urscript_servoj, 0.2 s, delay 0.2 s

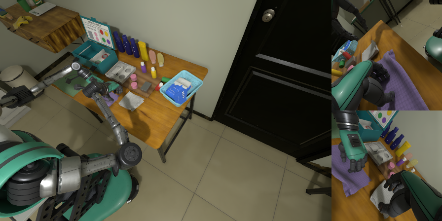R joints 59 33 -52 116 34 -85 43, 523 -48 833, 1 0 -100, 95 30 1, 39, tips 15 20 124, 21 74 126, 4 73 125, -13 74 121, -27 76 109. L joints 55 33 -42 80 82 -80 -66, 542 127 727, 1 0 -100, 5 100 0, 36, tips 15 -21 124, 21 -72 125, 4 -72 125, -12 -72 121, -28 -74 109. Torso joints 171. Base. Camera 227 -613 1528, 42 30 -86, 48 -87 -7
servoj([1.0261, 0.5807, -0.9119, 2.0274, 0.5863, -1.4894, 0.7425]) # right
rq_move(153) # right
set_thumb([0.015, 0.020, 0.124]) # right
set_index([0.021, 0.074, 0.126]) # right
set_middle([0.004, 0.073, 0.125]) # right
set_ring([-0.013, 0.074, 0.121]) # right
set_little([-0.027, 0.076, 0.109]) # right
servoj([0.9565, 0.5747, -0.7415, 1.3954, 1.4387, -1.4035, -1.1553]) # left
rq_move(159) # left
set_thumb([0.015, -0.021, 0.124]) # left
set_index([0.021, -0.072, 0.125]) # left
set_middle([0.004, -0.072, 0.125]) # left
set_ring([-0.012, -0.072, 0.121]) # left
set_little([-0.028, -0.074, 0.109]) # left
set_torso([0.171])
set_base([0.000, 0.000, 0.0000])

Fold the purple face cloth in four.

servoj([1.0274, 0.5799, -0.9118, 2.0270, 0.5865, -1.4903, 0.7424]) # right
rq_move(152) # right
set_thumb([0.015, 0.019, 0.124]) # right
servoj([0.9509, 0.5763, -0.7419, 1.3952, 1.4376, -1.3990, -1.1596]) # left
rq_move(255) # left
set_thumb([0.019, -0.057, 0.112]) # left
set_index([0.020, -0.054, 0.121]) # left
set_middle([0.004, -0.061, 0.123]) # left
set_ring([-0.012, -0.067, 0.121]) # left
set_little([-0.028, -0.068, 0.109]) # left
